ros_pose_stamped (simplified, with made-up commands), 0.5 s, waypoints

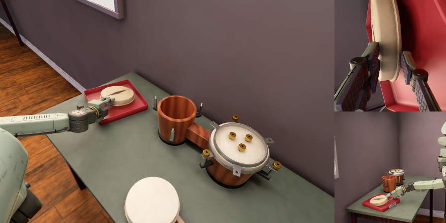R 822 24 58, 91 -10 -39, -39 4 -92, 29. Base. Camera 122 -303 697, 74 4 -68, 12 -99 7
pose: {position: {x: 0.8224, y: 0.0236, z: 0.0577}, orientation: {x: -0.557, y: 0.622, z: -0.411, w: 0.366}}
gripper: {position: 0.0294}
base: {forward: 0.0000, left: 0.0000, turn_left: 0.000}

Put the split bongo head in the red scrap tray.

pose: {position: {x: 0.8238, y: 0.0230, z: 0.0526}, orientation: {x: -0.570, y: 0.637, z: -0.386, w: 0.346}}
gripper: {position: 0.0406}
base: {forward: -0.0001, left: 0.0001, turn_left: 0.000}
